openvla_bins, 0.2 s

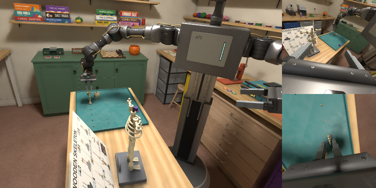R -395 -29 1302, -2 95 30, -96 7 -28, 22. L 363 11 610, -82 -5 57, 55 -35 76, 110. Base. Camera 726, 8 -89 -45

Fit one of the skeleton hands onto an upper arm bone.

127 131 130 128 128 126 50 128 128 128 128 128 128 255 128 128 128
